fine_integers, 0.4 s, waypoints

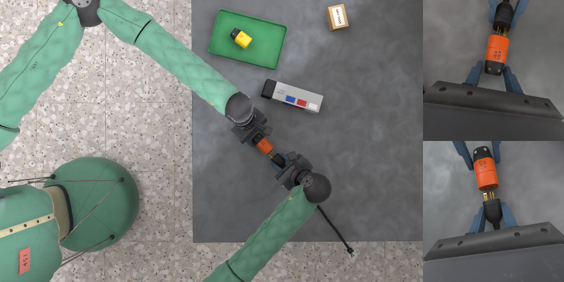R 959 87 882, -26 41 -88, 84 54 1, 34. L 900 178 878, 30 -46 -84, -85 -53 -1, 46. Camera 736 161 2030, 1 3 -100, 98 -19 0
95875,8726,88188,-12842,-23568,-3355,3387,89997,17775,87832,24331,-13434,7254,4605

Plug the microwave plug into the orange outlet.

95875,8712,88205,-12844,-23571,-3352,2412,89959,17913,87730,24293,-13387,7256,2751
